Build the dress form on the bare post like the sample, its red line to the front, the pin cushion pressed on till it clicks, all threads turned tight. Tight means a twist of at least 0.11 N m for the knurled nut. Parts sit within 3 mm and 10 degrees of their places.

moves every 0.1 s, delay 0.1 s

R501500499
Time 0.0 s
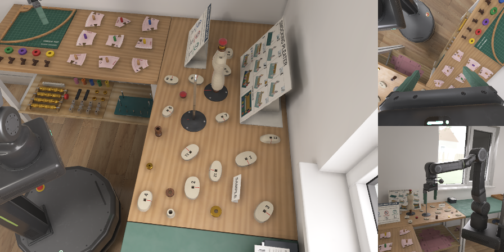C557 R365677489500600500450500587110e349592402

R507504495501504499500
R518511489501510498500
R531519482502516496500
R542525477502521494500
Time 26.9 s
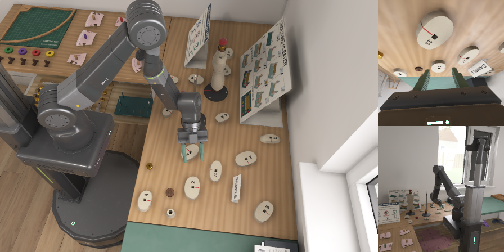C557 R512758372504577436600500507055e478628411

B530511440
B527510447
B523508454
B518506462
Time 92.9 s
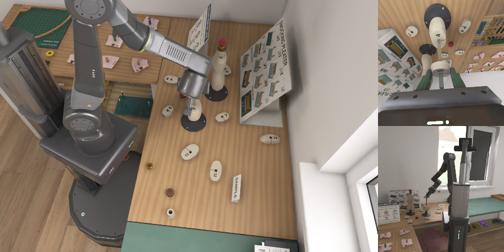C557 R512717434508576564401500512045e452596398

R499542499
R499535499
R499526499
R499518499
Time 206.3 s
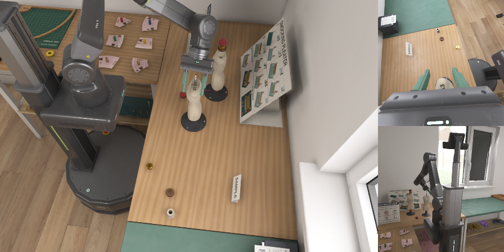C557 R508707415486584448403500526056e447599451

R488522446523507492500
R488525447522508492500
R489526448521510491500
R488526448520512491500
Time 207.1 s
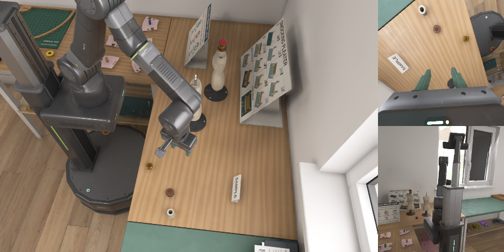C557 R498729368509599514415500553051e450607412

R487530451515507489500
R488531452515505489500
R488533453514503489500
R488535455512502489500
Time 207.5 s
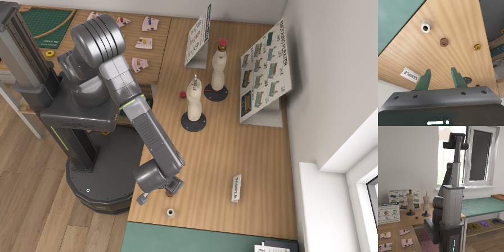C557 R493742346527590535422500562051e450622385

R490534463510502491500
R493531474508501493500
R497528486505501495500
R501524496
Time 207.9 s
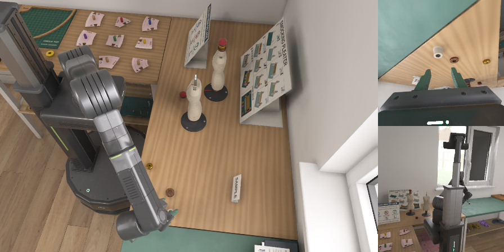C557 R488757329540578548423500564051e447643364

R502516502500500500500
hold
hold
R499499501
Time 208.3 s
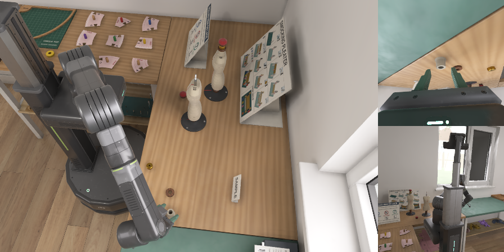C557 R489765328541577549423500564051e448650360

hold
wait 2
R500498502
hold
hold
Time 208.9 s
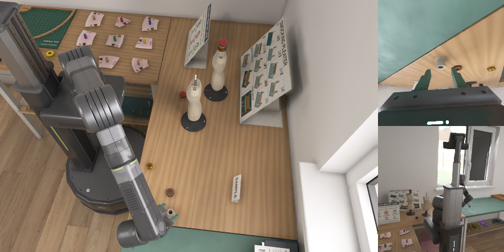C557 R489764328541577549423500564051e448650360

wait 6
R500507502
R501514502
R501513502
R500508503
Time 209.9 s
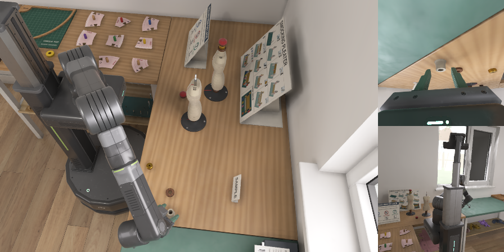C557 R489768328541577549423500564051e448652359

R500503502
hold
R499499501
R499499501500500500463
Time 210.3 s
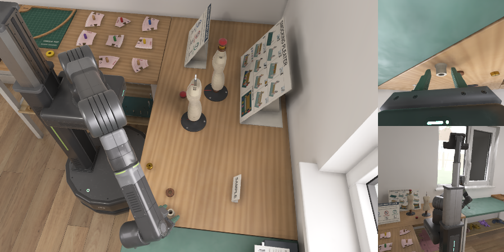C557 R490770329541577549423500564051e449653359

hold
hold
hold
hold
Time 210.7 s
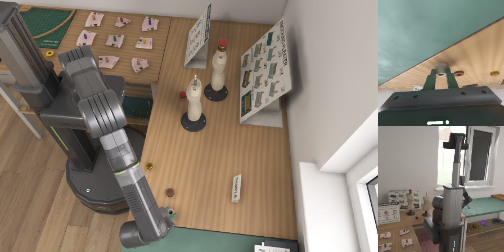C557 R490770329541577549423500564024e449653359

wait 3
R500486503
R500472506
R503463517499498500500
R506461530499496500500
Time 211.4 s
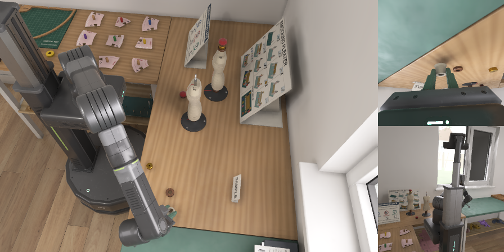C557 R490764330541577549423500564024e448649361

R509460542499494501500
R511461550500493501500
R512462553500493501500
R511462553500492500500
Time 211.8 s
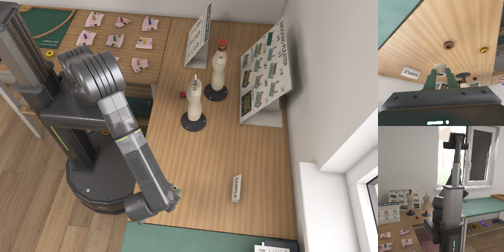C557 R494748346537578551419500558024e450631375

R511461553500492500500
R512461553500493500500
R511460553500493500500
R510459552501493500500
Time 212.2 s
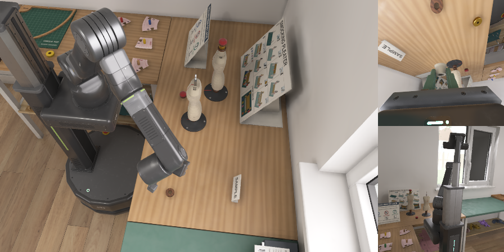C557 R500731369530578554413500549024e450616393

R510459551501494500500
R510460552501495499500
R509461554501495499500
R508463555502495500500
